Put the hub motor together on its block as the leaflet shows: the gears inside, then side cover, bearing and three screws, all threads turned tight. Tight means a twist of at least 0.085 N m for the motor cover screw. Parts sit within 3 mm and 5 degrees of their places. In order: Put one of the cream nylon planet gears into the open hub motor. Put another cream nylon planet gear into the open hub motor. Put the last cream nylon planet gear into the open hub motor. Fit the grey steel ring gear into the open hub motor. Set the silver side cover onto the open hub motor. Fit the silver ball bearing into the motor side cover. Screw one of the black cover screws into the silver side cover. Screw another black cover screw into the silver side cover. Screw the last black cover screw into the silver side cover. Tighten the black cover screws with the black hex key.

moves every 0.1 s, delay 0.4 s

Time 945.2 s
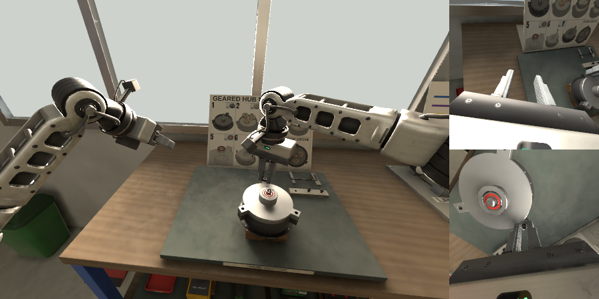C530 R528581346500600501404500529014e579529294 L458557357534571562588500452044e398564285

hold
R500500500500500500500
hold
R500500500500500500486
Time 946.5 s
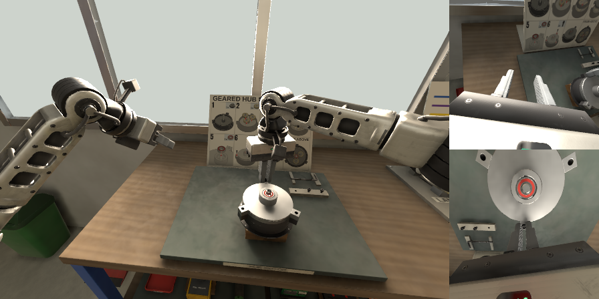C530 R528581346500600500400500496009e579528294 L458557357534571562588500452044e399564285

R500500500500555500500
R500500500500554500500
R500500500500554500500
R500500500500554500500
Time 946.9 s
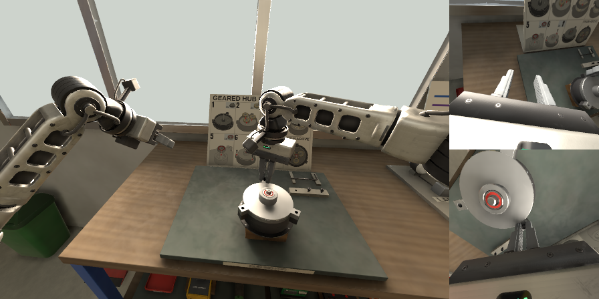C530 R528580346500600500428500570009e578527294 L458557357534571562588500452044e399564285

R500500500500554500500
R500499500500555500500
R500499500500555500500
R500499500501554500500
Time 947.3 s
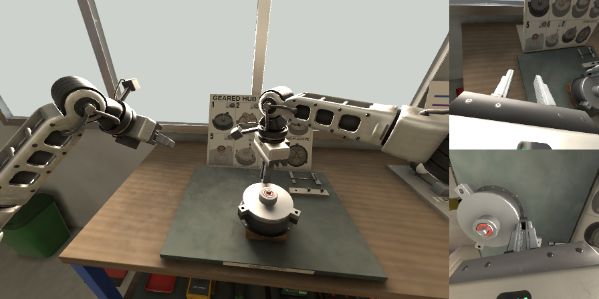C530 R528580346500600500504500600009e578527294 L458557357534571562588500452044e399564285

R500499500501554500500
R500499500500554500500
R500499500500554500500
R500499500500555500500
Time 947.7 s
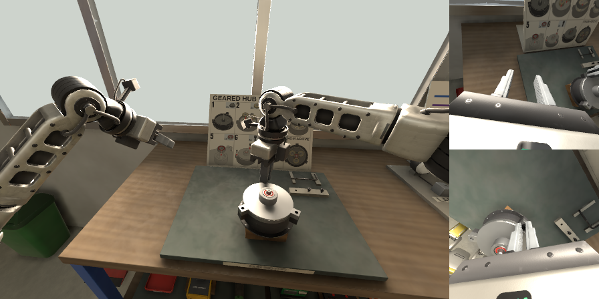C530 R528580346500600500583500556009e578526294 L458557357534571562588500452044e399564285

R500499500500555500500
R500499500500554500500
R500499500500554500500
R500499500500554500500e500494499
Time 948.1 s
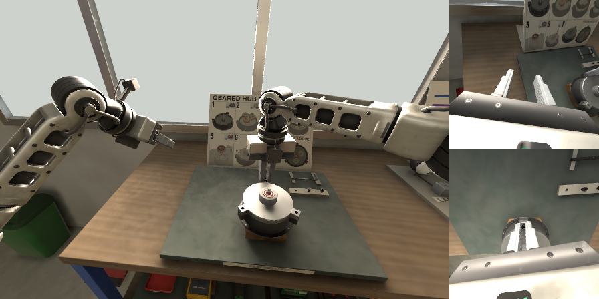C530 R528580346500600500597500476009e578525294 L458557357534571562588500452044e399564285

R500499500501554500500
R500499500501555500500
R500499500500555500500
R500499500500555501500
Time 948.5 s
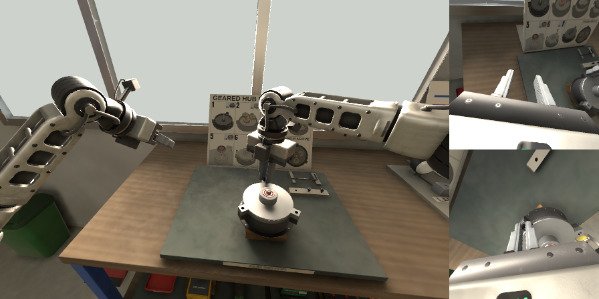C530 R528581346500600500556500417009e578524294 L458557357534571562588500452044e399563285

R500499500500542501510
R500499500500520500505
R500500500
hold
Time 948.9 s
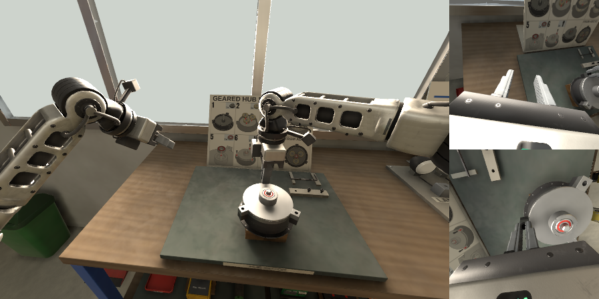C530 R528581346500600501467501406009e578523294 L458557357534571562588500452044e398564285

hold
hold
R500500500500477500500
R500500500500454500500
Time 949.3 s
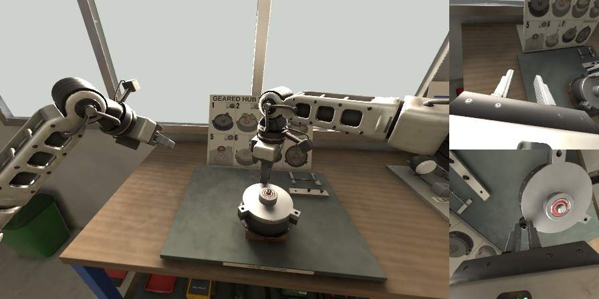C530 R528581346500600501451501413014e578523294 L458557357534571562588500452044e398564285

R500500500500446500500
R500500500500446500500
R500500500500446500500
R500500500500445499500
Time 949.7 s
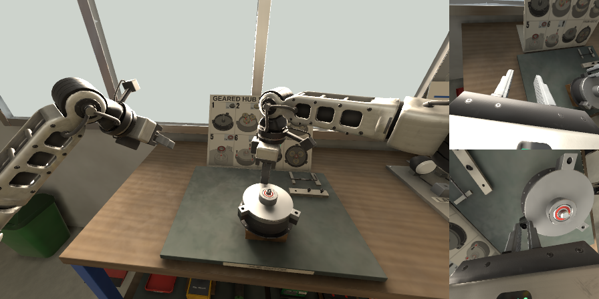C530 R528581346500600501483501401014e578523294 L458557357534571562588500452044e399564285

R500500500500445499500
R500500500500446500500
R500500500500446500500
R500500500500446500500
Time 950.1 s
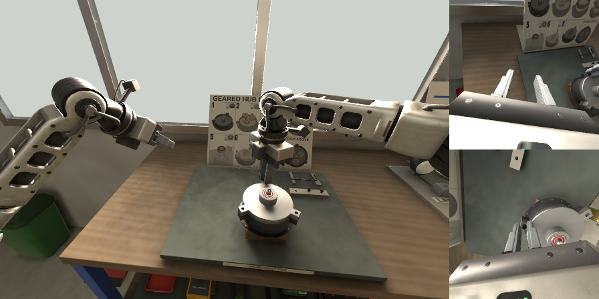C530 R528581346500600500562500422014e578525294 L458557357534571562588500452044e398564285

R500500500500445500500
R500500500500445500500
R500500500500446500500
R500500500500446500500
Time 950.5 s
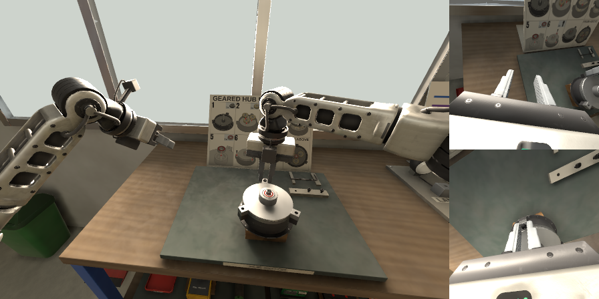C530 R528581346500600500600500493014e578526294 L458557357534571562588500452044e398564285

R500500500500446500500
R500500500500449500500e501498499
R500496500500468500500
R501492500500489500500
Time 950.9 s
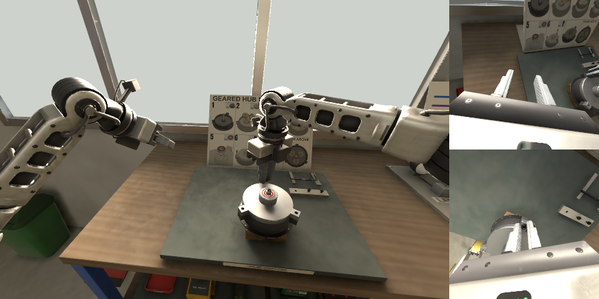C530 R528581346500600500572500570014e578527294 L458557357534571562588500452044e398564285

R505492502500495500500
R512495503500494500500
R519501505500490500500
R525506507500486500507
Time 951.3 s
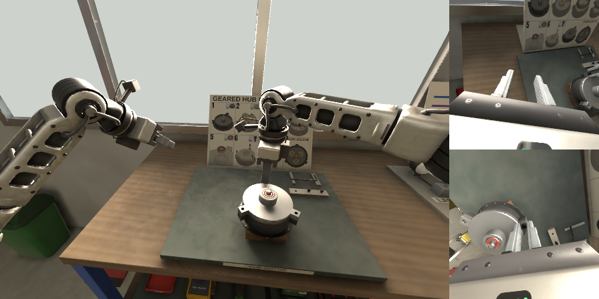C530 R528579346500600500530500595014e579526294 L458557357534571562588500452044e398564285

R529510508500484500500
R531512509500483500500
R531513508500483500500
R530514508500483500500
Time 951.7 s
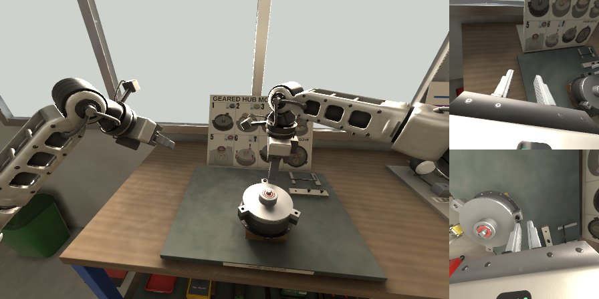C530 R536579348500600500515500599021e582527293 L458557357534571562588500452044e398564285

R530514509500482500500
R530515509500482500500
R529514508500483500500
R528514507500484500500
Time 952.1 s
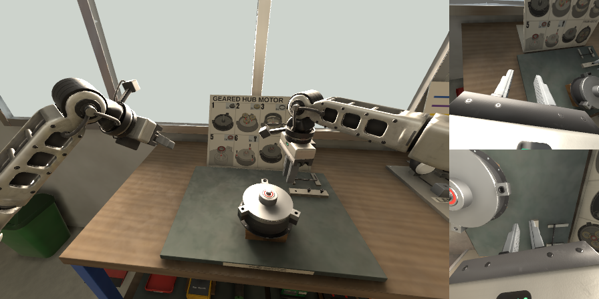C530 R550585352500600500489500599021e588530290 L458557357534571562588500452044e398564285

R523512506500487500500
R517509505500491500500
R510505503500494499500
R505503502500496499500
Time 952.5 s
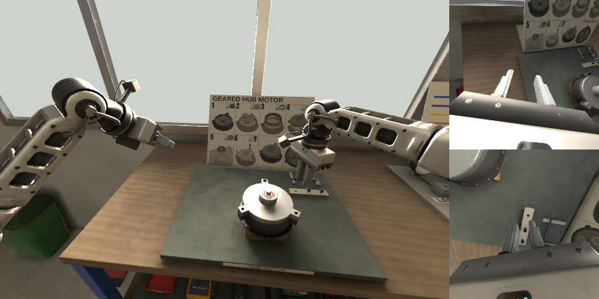C530 R564592356499600499461500592021e591534289 L458557357534571562588500452044e398564285

R502501501
hold
hold
hold
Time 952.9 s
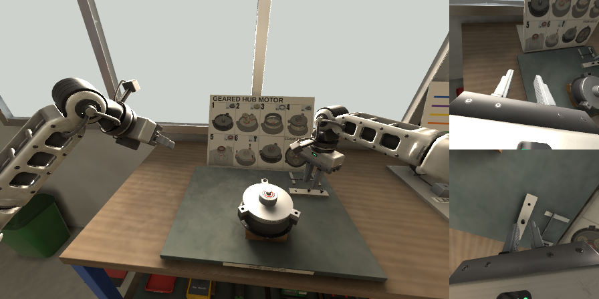C530 R568594357500600499453501588021e591535289 L458557357534571562588500452044e398564285

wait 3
R500503499
R499506498501500500500
R499509498
R500511498
R501510499
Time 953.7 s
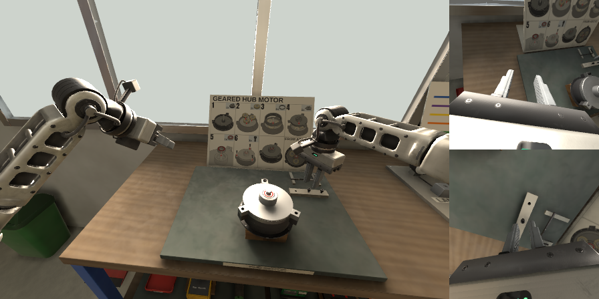C530 R568594357500600499453501588021e591535289 L458557357534571562588500452044e398564285

R500507500
R500503500
hold
R500500500500500500479
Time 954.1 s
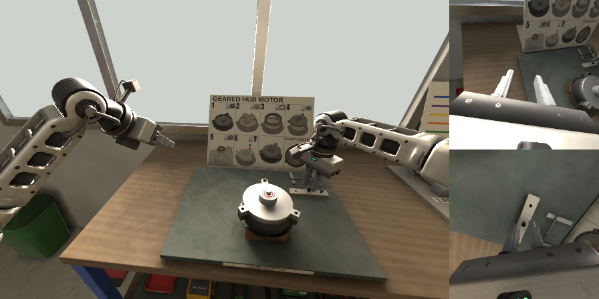C530 R568598356500600500453500588021e592537288 L458557357534571562588500452044e398564285

hold
hold
hold
hold
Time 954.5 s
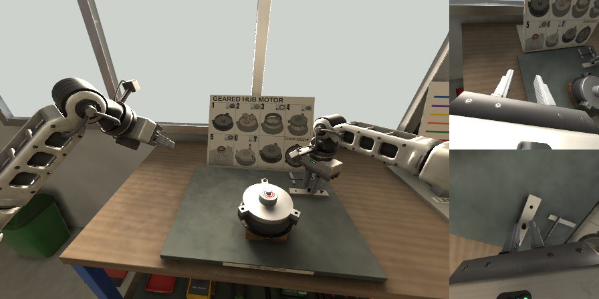C530 R568600356500600500453500588021e592538288 L458557357534571562588500452044e398564285

hold
R500494500
R500486499
R498477496500497500500
R494472492500492500500
R489470485500487500500
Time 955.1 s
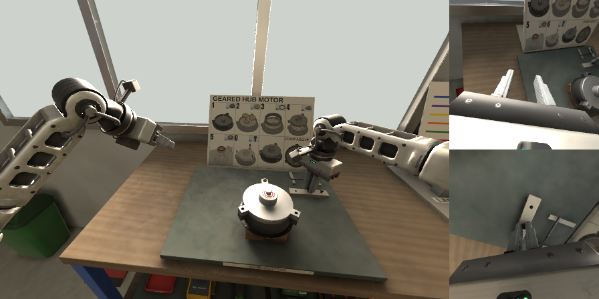C530 R568599356500600500453500588008e592537288 L458557357534571562588500452044e398564285

R484472478500484500500
R481477474500482500500
R481481472499481500500
R480485472499481501500
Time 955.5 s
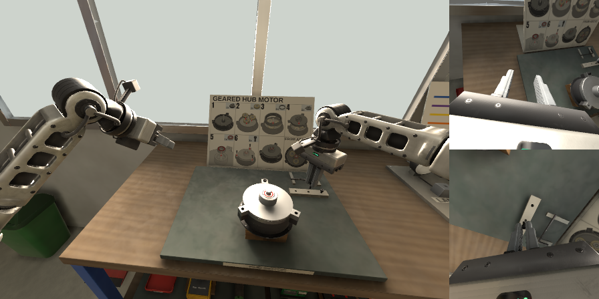C530 R566589353500600501446500584008e595532286 L458557357534571562588500452044e398564285

R479487471499481501500
R480490471500482500500
R480491471500482500500e504494496
R480493472499481500500e502493497
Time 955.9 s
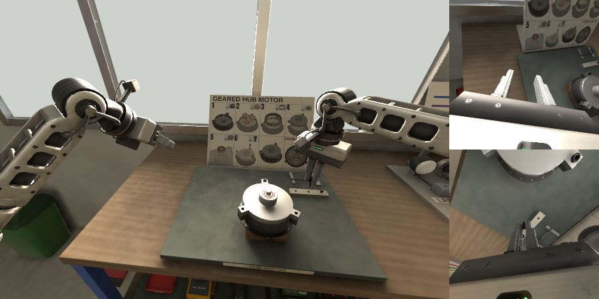C530 R558579342500600501425499566008e601528283 L458557357534571562588500452044e398564285

R480495472499482500500
R482497476500485500500
R486499481500487500500
R491502488499491500500
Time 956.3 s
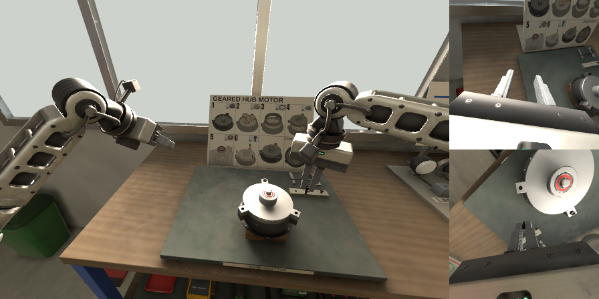C530 R549574329500600501409499541008e603525280 L458557357534571562588500452044e398564285

R495504493499496500500
R498503497500498501500
hold
R500499500500500500500
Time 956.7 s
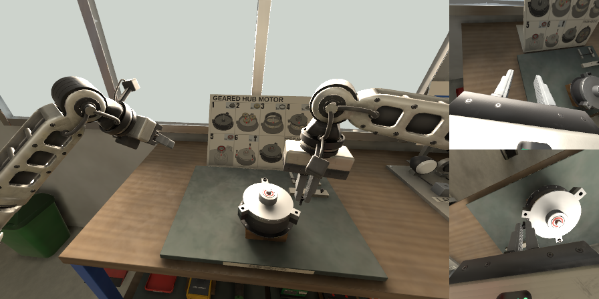C530 R542573319500600501402500520008e603524280 L458557357534571562588500452044e399564285

hold
hold
hold
hold
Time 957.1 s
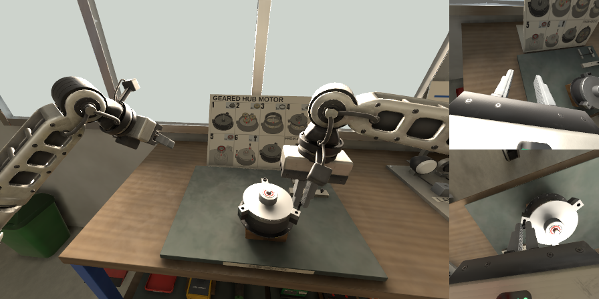C530 R541574318499600501402499517008e603525280 L458557357534571562588500452044e399564285

R499502500
R498504501
R499505501
R500504500
R500504500
R500505500
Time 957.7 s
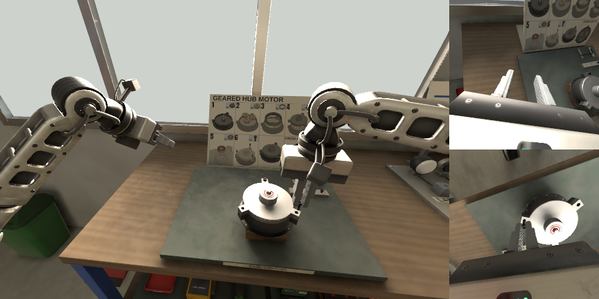C530 R541574318499600500402499517008e602525281 L458557357534571562588500452044e399564285

R500506500
R501505500
R501505500
R500505500
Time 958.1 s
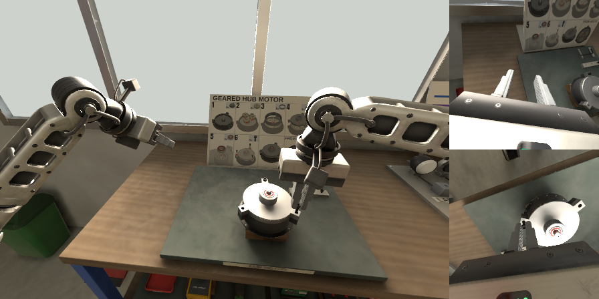C530 R540576318499600501402499517008e602526281 L458557357534571562588500452044e399564285

R500505500
R500505500
R500504500
hold
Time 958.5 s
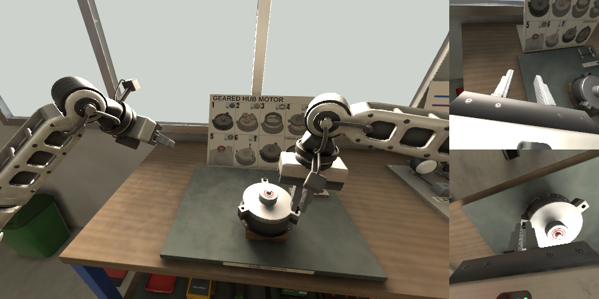C530 R541579318499600500402499517008e603527281 L458557357534571562588500452044e399564285

hold
R500504500500522500500
R500504500500544500500
R500504500499552500500e500498500
R500504500499553501500e499495500
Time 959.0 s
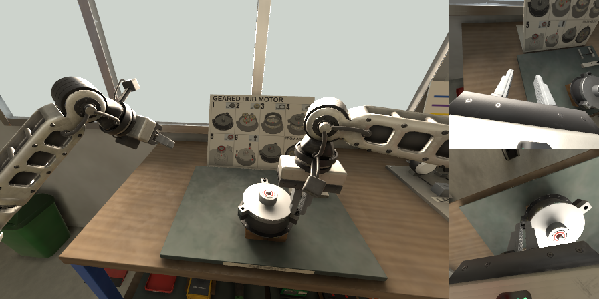C530 R541580318499600501402499517008e603528281 L458557357534571562588500452044e399564285

R500504500500552501500e499497500
R500504500500552500500
R500503500499553500500
R500503500499553501500
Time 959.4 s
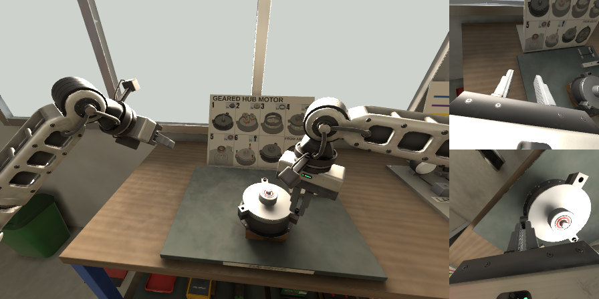C530 R541580318500600501431499572008e603526281 L458557357534571562588500452044e399564285

R500503500500552501500
R500503500500552500500
R500503500499553500500e499496500
R500503500499553500500
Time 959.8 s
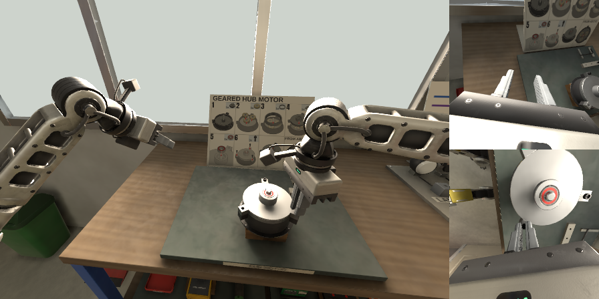C530 R541580318500600500503500600008e603526281 L458557357534571562588500452044e399564285

R500503500500553500500
R500503500500552500500
R500503500499552501500
R500503500499553501500e499496500
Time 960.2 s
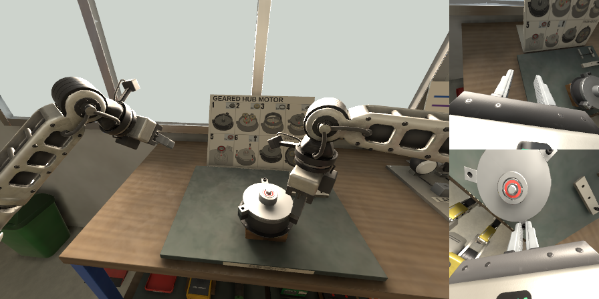C530 R541580318500600501574500567008e603524280 L458557357534571562588500452044e399564285

R500503500500553500500
R500503500500552500500
R500503500499552500500
R500503500499553500500
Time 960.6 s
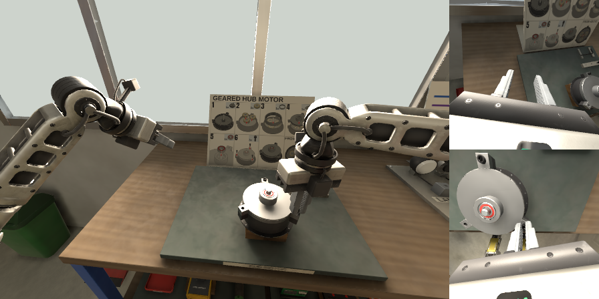C530 R541580318499600501599501484008e603523280 L458557357534571562588500452044e399564285

R500503500499553500500
R500503500499552501500e498494500
R500503500500552501500
R500503500500549500510
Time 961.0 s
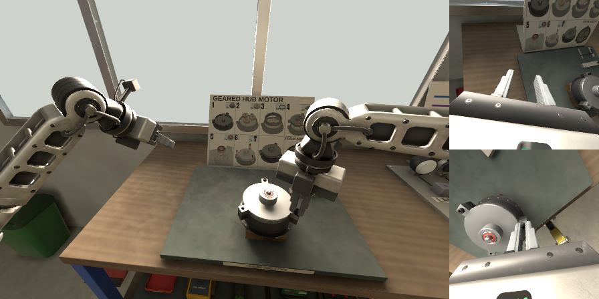C530 R541580318500600501566501425008e602522280 L458557357534571562588500452044e399564285

R500503500499531500506
hold
R500500500500502500500
hold
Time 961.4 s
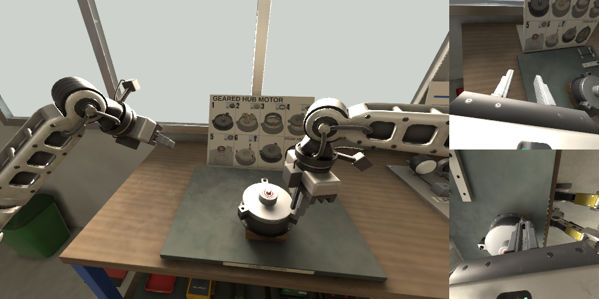C530 R541580318499600501493501400008e602520280 L458557357534571562588500452044e399564285

hold
hold
R500500500500477500500
R500500500500454500500
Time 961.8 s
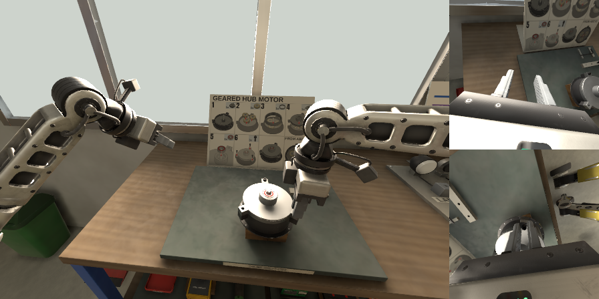C530 R541580318500600500475500403014e602520280 L458557357534571562588500452044e399564285

R500500500500446500500
R500500501501446500500
R500501500501446500500e500501500
R500500500500446500500
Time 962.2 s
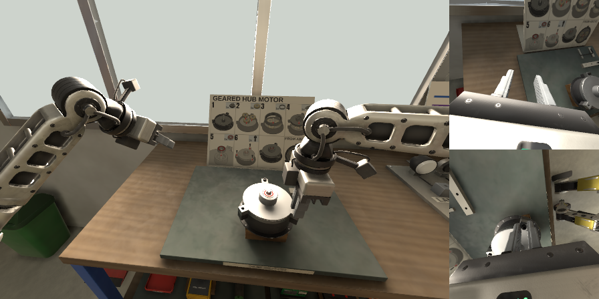C530 R541581318500600500509500400014e602521280 L458557357534571562588500452044e399564285

R500499500500445500500
R500500500501445500500
R500501500501446500500
R499500500500446499500
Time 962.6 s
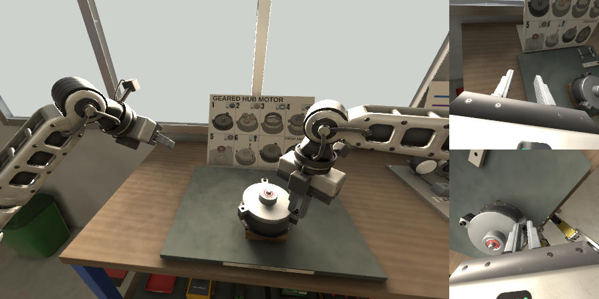C530 R541580318499600500586501448014e602522280 L458557357534571562588500452044e398564285

R500500500500446499500
R500500500501446500500e500501500
R500500500500446500500
R500500500500446500500
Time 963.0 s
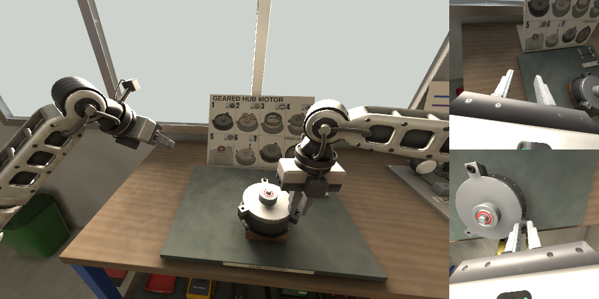C530 R541580318500600500598500519014e602524281 L458557357534571562588500452044e398564285

R500501500500446500500
R500500500500446500500
R500500500501446500500e500501500
R500500500501446500500
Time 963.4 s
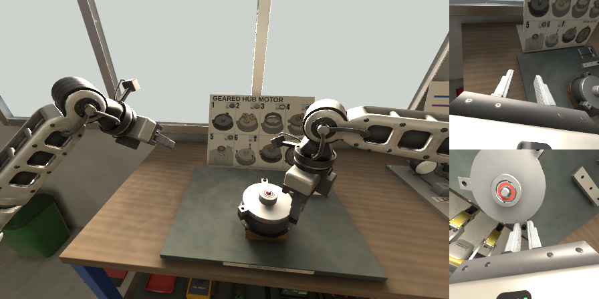C530 R540580318500600500552500585014e602526281 L458557357534571562588500452044e398564285

R500500500500445500500
R500500500500445499500
R500500500500446499500e500499500
R500500500500446500500
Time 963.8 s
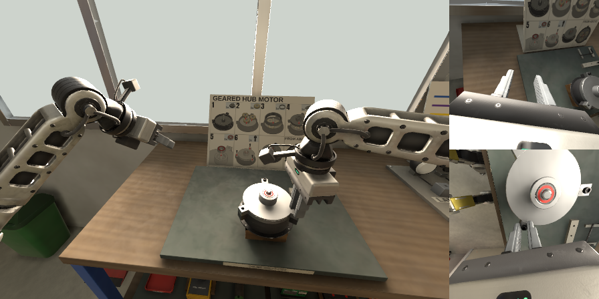C530 R541580318499600501473499596014e603527281 L458557357534571562588500452044e399564285

R500500500500446500500
R500500500500446500500
R500500500500446500500
R500500500500446500500
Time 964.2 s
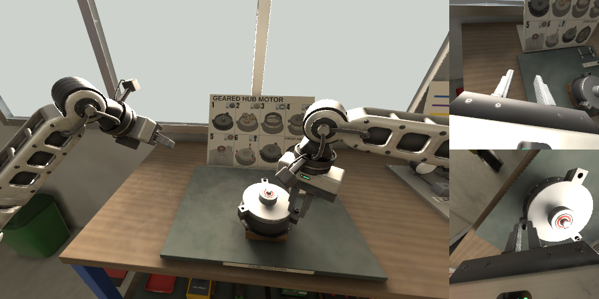C530 R541580318500600500410499544014e603527281 L458557357534571562588500452044e399564285

R500500500501446500500e500500500
R500500500501449500500
R500500500500469499500
R500500500500490499500
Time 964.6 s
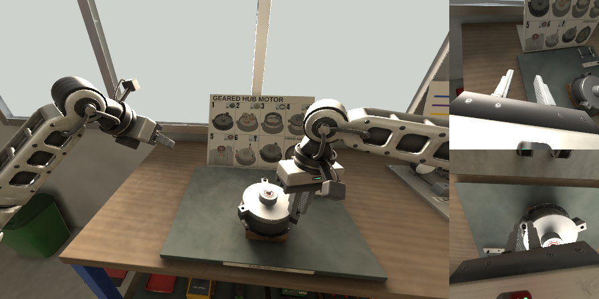C530 R541580318499600500407499463014e603529281 L458557357534571562588500452044e399564285

hold
R500500500500500500486
hold
hold
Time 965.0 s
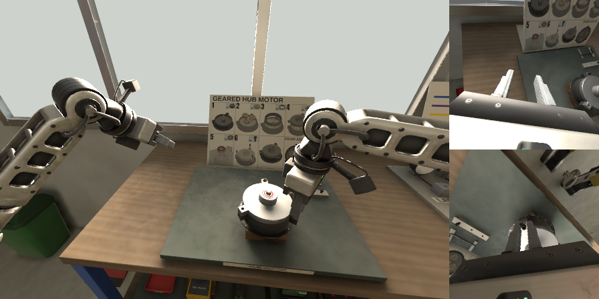C530 R541581318500600500435500424014e603529281 L458557357534571562588500452044e398564285

hold
R500500500500504500500
R500500500500523501500
R500500500500544501500
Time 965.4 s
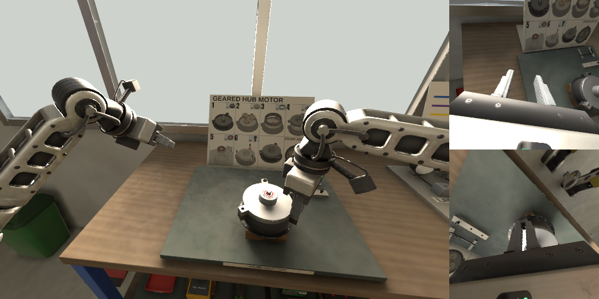C530 R541581318500600500435500424009e603529281 L458557357534571562588500452044e398564285

R500500500500553500500
R500500500500554500500e499494500
R500500500500554501500
R500500500499554501500
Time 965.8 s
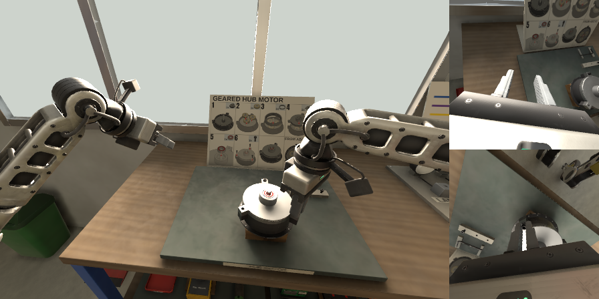C530 R541581318499600501413500451009e603530281 L458557357534571562588500452044e398564285

R500500500499554501500
R499500500500554500500
R499500500500554500500
R499500500500554501500e499495500
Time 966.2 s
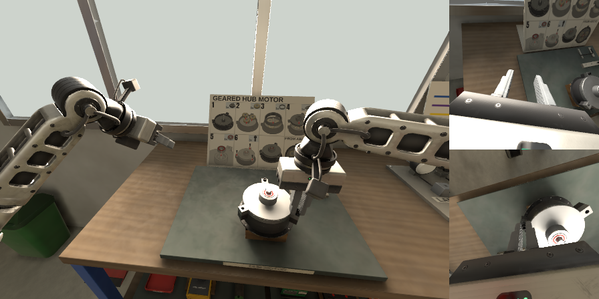C530 R541580318499600500409499541009e603528281 L458557357534571562588500452044e399564285

R499500500500554501500
R499500500500555501500
R499500500500555501500
R499500500500554500500
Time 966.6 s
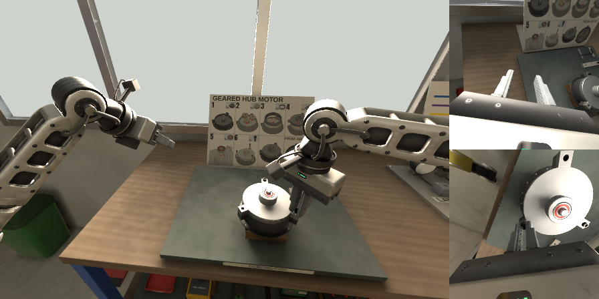C530 R541581318500600500459500591009e603527281 L458557357534571562588500452044e398564285

R499500501500554500500e499495500
R499500501500554501500
R499500501500554501500
R499500501500554501500
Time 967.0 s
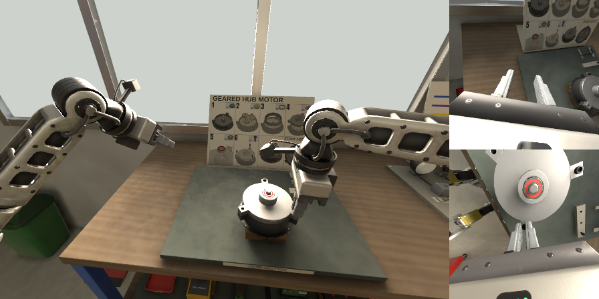C530 R541581318500600501540500591009e603526281 L458557357534571562588500452044e398564285

R499500501500554500500
R499500501500555500500e499494500
R500500501500555501500
R500500501500554501500
